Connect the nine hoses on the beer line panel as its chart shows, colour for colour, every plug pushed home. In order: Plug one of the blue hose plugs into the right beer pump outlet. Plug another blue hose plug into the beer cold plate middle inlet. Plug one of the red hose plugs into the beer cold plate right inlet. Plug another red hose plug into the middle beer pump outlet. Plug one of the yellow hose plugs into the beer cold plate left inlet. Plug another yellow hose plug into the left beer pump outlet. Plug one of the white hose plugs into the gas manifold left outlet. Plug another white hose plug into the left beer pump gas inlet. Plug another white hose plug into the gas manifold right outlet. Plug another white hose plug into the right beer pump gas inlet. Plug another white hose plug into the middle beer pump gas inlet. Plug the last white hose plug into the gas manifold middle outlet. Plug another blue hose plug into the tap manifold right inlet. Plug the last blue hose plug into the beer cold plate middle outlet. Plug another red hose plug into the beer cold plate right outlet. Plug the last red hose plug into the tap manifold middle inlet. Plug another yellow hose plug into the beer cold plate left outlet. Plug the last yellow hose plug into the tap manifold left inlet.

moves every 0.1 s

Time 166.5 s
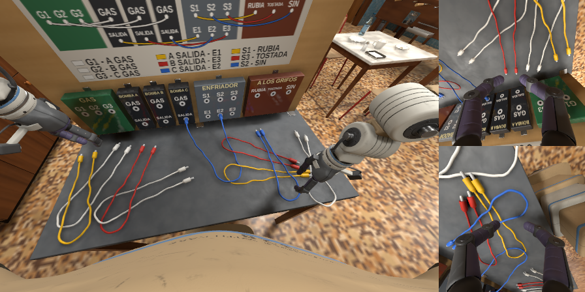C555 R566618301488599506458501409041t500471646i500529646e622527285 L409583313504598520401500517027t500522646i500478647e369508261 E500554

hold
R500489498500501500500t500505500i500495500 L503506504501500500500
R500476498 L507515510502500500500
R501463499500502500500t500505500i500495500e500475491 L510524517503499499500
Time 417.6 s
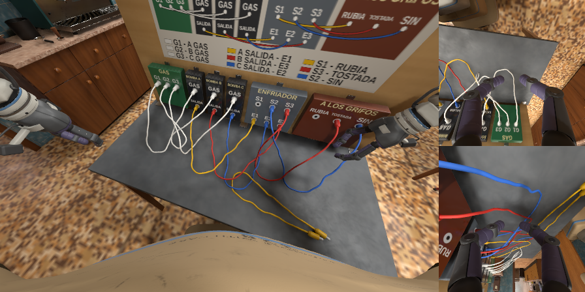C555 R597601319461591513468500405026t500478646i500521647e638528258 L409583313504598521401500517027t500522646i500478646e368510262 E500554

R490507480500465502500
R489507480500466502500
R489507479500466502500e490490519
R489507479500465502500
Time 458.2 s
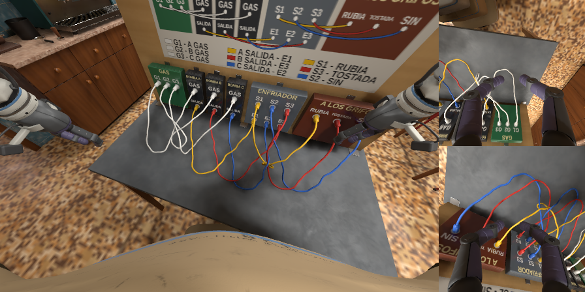C555 R589583316496598521402500482026t500478646i500521647e629509265 L409583313504598521401500517027t500522646i500478646e368510262 E500554

hold
hold
hold
hold
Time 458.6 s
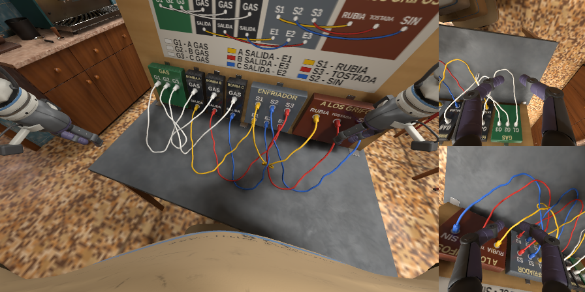C555 R589583316496598521402500482026t500478646i500521647e629509265 L409583313504598521401500517027t500522646i500478646e368510262 E500554

done
